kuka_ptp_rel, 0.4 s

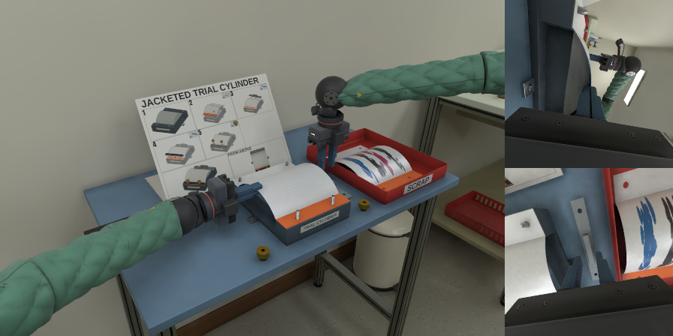R joints 120 54 -124 99 -74 78 44, 794 -385 67, 0 1 -100, -9 -100 -1, 26. L joints 92 32 -106 96 24 34 -28, 785 -127 92, -8 -100 0, 0 0 100, 1. Torso joints 527. Base. Camera 150 355 597, 70 -52 -49, -60 -80 -2

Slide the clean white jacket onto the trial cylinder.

R: PTP_REL {A1 -2.85, A2 0.16, A3 0.25, A4 0.24, A5 -1.93, A6 -1.99, A7 0.57}
L: PTP_REL {A1 0.20, A2 0.56, A3 -0.18, A4 0.23, A5 -0.18, A6 0.34, A7 0.19}
L: GRIP(25.9)
